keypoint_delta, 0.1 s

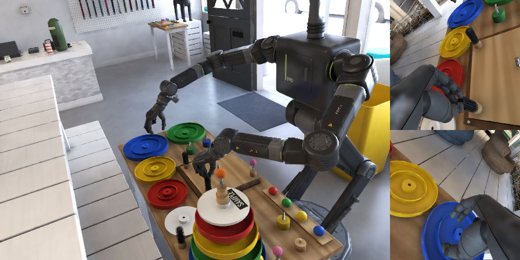R -267 714 1344, 0 100 0, -85 0 -53, 49, tips 15 15 124, 24 79 125, 6 79 125, -10 40 66, -21 39 60. L -29 728 958, -2 100 1, 83 2 -56, 2, tips 14 -35 124, 24 -54 126, 6 -50 123, -10 -41 57, -22 -41 52. Base. Camera 845, -5 48 88, 99 10 0

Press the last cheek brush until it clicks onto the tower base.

R493498502507500500496500501t500500500i499500500m500500500r500500500l500500500 L497493499500499502507500497t502497498i500498499m500491501r500500502l501500501 B500500500
